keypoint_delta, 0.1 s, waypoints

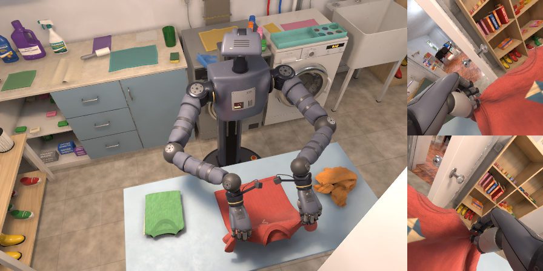R 98 1091 428, 4 98 -19, 21 -19 -96, 0, tips 15 44 122, 22 56 126, 4 55 125, -12 50 122, -27 51 109. L 340 1090 482, 4 98 -19, -21 19 96, 0, tips 17 -44 122, 23 -57 126, 5 -55 125, -12 -50 122, -28 -52 109. Base. Camera 1237, -5 75 66, 100 6 0

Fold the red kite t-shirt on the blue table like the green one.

R509459497499499493499498493t504524488i498482493m501492496r500501500l500500500 L506460502504497481504494482t502477488i497517493m500508496r500500500l500500500 B500500500
